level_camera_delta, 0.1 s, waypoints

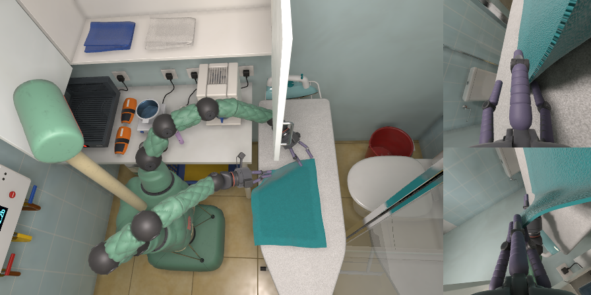R 47 1264 477, 92 31 23, -27 94 -20, 7. L 221 1371 572, 52 40 -75, -85 34 -41, 66. Camera 2297, -11 89 43, 99 12 0

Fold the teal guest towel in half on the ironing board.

R499501501500500500493 L512498484501500500500
